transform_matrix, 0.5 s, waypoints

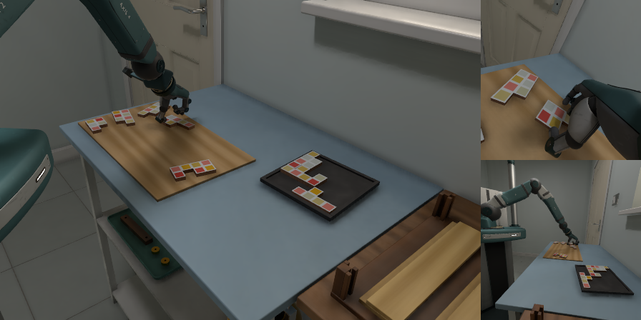R 270 605 26, -17 13 -98, 60 80 0, 34, tips 15 13 110, 15 81 111, 6 44 74. Base. Camera 505 -426 518, -3 86 -52, 100 5 2
matrix: -0.781 0.601 -0.167 0.270 0.588 0.799 0.126 0.605 0.210 0.000 -0.978 0.026; gripper: 0.034; thumb: 0.015 0.013 0.110; index: 0.015 0.081 0.111; middle: 0.006 0.044 0.074
base: 0.000 0.000 0.000

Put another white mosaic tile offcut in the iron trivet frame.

matrix: -0.782 0.601 -0.168 0.269 0.587 0.799 0.129 0.605 0.211 0.002 -0.977 0.010
